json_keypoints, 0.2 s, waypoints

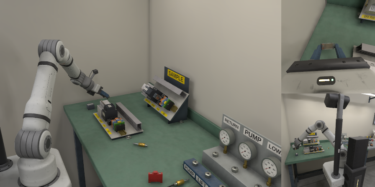R 524 520 954, 72 20 -66, 32 -95 5, 46. Base. Camera 24 -1026 1595, 41 84 -37, 90 -44 -1
{"arm": {"points": [438.2, 495.7, 1033.4, 514.0, 551.4, 951.8, 535.0, 488.7, 955.4]}, "base": [0.0, 0.0, 0.000]}

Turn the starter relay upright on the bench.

{"arm": {"points": [448.8, 494.9, 1043.1, 512.6, 548.2, 951.0, 540.3, 492.2, 959.4]}, "base": [-0.1, 0.0, 0.000]}
